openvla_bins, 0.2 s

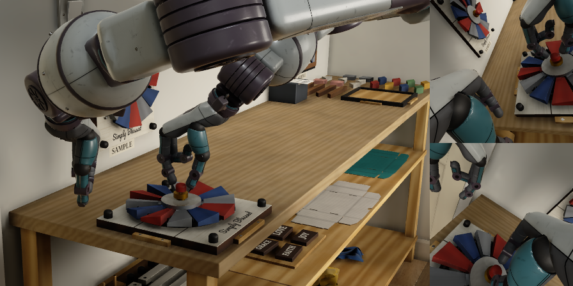R -67 71 1413, -6 96 26, -88 -17 44, 10, tips 22 37 152, 23 80 154, 9 54 86. L -243 88 1303, -2 96 27, 5 27 -96, 23, tips 21 -27 153, 22 -88 154, 9 -55 92. Base. Camera 531, 2 -96 -27

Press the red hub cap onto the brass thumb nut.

128 126 128 128 128 128 26 128 127 129 128 128 129 128 127 130 128 128 128 128 128 128 49 128 128 128 128 128 128 128 128 128 128 128 128
